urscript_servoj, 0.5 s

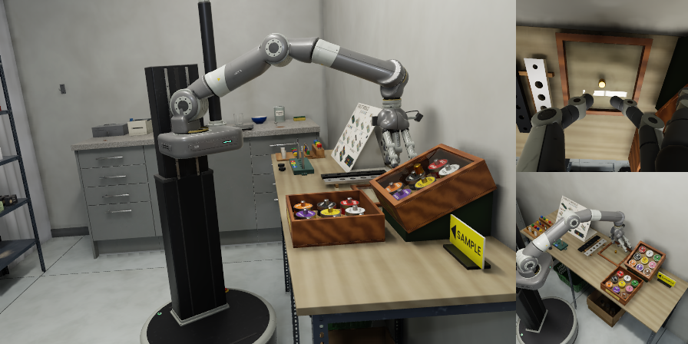R joints -47 59 -9 54 -15 80 46, 598 490 127, 0 -1 -100, 86 -51 0, 28, tips 0 -27 176, 30 125 157, 0 25 178, -30 125 156. Torso joints 824. Base. Camera 1551 -577 439, -85 48 -23, 51 86 -8
servoj([-0.8119, 1.0267, -0.1585, 0.9435, -0.2568, 1.4018, 0.8064])
rq_move(207)
set_thumb([0.000, -0.027, 0.176])
set_index([0.030, 0.125, 0.157])
set_middle([0.000, 0.025, 0.178])
set_ring([-0.030, 0.125, 0.156])
set_torso([0.824])
set_base([0.000, 0.000, 0.0000])

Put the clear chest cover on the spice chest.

servoj([-0.8098, 1.0342, -0.1545, 0.9568, -0.2443, 1.3705, 0.8163])
set_middle([0.000, 0.024, 0.178])
set_ring([-0.030, 0.125, 0.157])
set_base([0.000, 0.000, 0.0002])
